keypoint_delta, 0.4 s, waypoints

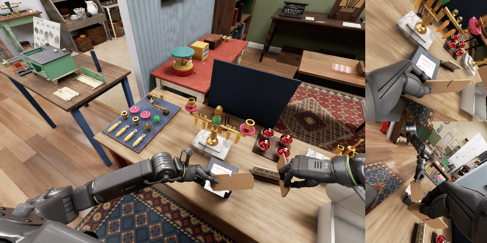R 289 440 189, -6 100 6, -86 -8 50, 0, tips 12 32 104, 19 42 105, 5 45 105, -9 36 47, -18 35 43. L 112 551 248, 88 28 -38, -9 -70 -71, 0, tips 13 -31 104, 21 -40 105, 6 -42 105, -8 -35 47, -18 -35 43. Base. Head 18 46. Camera 689, 0 72 69, 100 0 0

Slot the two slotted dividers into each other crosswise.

R487488524499499482501501484t502510497i498492497m500496498r500500500l500500500 L603472509466537468473531472t503484494i497507497m499507496r500501501l500500500
